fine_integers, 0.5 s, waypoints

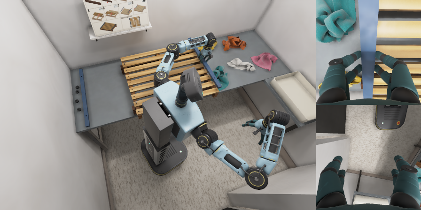R 362 -349 315, 0 0 -100, 0 100 0, 112, tips 19 -66 131, 19 66 131, -19 66 131, -19 -66 131. L 584 338 182, 0 -2 -100, -97 24 0, 23, tips 19 19 130, 19 -20 131, -19 -20 131, -19 19 131. Base. Camera -307 -304 1245, 26 39 -88, 85 -53 2
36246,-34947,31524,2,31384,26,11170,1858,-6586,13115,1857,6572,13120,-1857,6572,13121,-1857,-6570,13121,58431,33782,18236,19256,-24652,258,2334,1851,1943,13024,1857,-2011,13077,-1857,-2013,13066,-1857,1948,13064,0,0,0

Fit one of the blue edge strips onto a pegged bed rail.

36252,-34939,31525,2,31392,26,11170,1858,-6583,13117,1857,6567,13123,-1857,6567,13122,-1857,-6567,13123,58354,33777,16553,19257,-24649,252,843,1852,-66,12218,1857,1280,11285,-1857,1282,11364,-1857,-1351,11364,10,-14,-1
